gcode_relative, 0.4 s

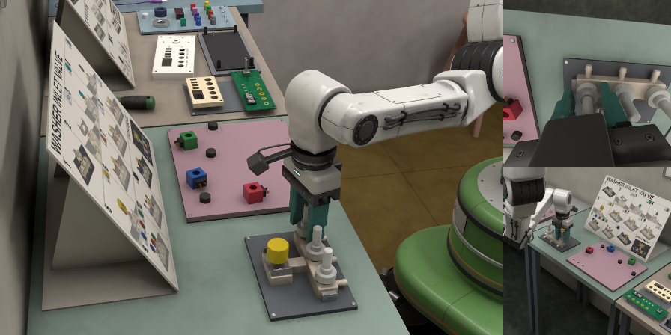R 825 91 40, 0 0 -100, 17 99 0, 40. Base. Camera 1449 757 744, -51 -66 -55, -80 60 2

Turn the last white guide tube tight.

G91 G1 X0.0 Y0.0 Z0.0 A0.0 B0.0 C0.0 S2.4
